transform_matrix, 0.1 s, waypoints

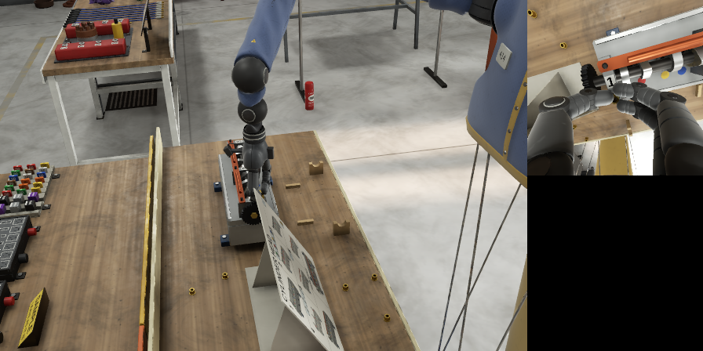R 703 -270 174, 0 0 -100, -35 -94 0, 1, tips 0 -14 159, 15 5 157, -15 14 161. Base. Camera 873 1090 1081, -12 -84 -52, -98 17 -5
matrix: 0.937 -0.349 0.001 0.703 -0.349 -0.937 -0.001 -0.270 0.001 0.001 -1.000 0.174; gripper: 0.001; thumb: 0.000 -0.014 0.159; index: 0.015 0.005 0.157; middle: -0.015 0.014 0.161
base: 0.000 0.000 0.000

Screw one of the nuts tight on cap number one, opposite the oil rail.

matrix: 0.560 -0.828 0.003 0.699 -0.828 -0.560 -0.006 -0.273 0.007 0.000 -1.000 0.173; gripper: 0.000; thumb: 0.000 -0.007 0.155; index: 0.015 0.006 0.158; middle: -0.015 0.005 0.157
